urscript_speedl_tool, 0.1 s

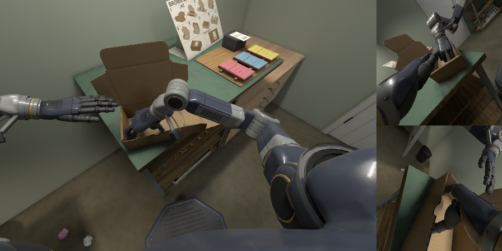R -159 464 294, -12 97 22, -96 -5 -28, 96, tips 13 -11 121, 24 103 125, 6 107 125, -10 40 66, -22 39 59. L -324 395 287, 35 93 13, -87 37 -31, 30, tips 56 -104 75, 27 -144 96, 4 -153 102, -18 -144 98, -40 -123 85. Base. Head -14 54. Camera 1298, 0 81 58, 100 0 0

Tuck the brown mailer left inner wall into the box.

speedl(in_tool([0.000, 0.000, 0.000, 0.00, 0.00, 0.00]), a=5) # right
rq_move(25) # right
set_thumb([0.000, 0.000, 0.000]) # right
set_index([0.000, 0.000, 0.000]) # right
set_middle([0.000, 0.000, 0.000]) # right
set_ring([0.000, 0.000, 0.000]) # right
set_little([0.000, 0.000, 0.000]) # right
speedl(in_tool([-0.008, 0.034, 0.065, -0.28, 0.04, 0.12]), a=5) # left
rq_move(176) # left
set_thumb([0.000, 0.000, 0.000]) # left
set_index([0.000, 0.000, 0.000]) # left
set_middle([0.000, 0.000, 0.000]) # left
set_ring([0.000, 0.000, 0.000]) # left
set_little([0.000, 0.000, 0.000]) # left
set_base([0.000, 0.000, 0.00])
set_head([0.00, 0.00])
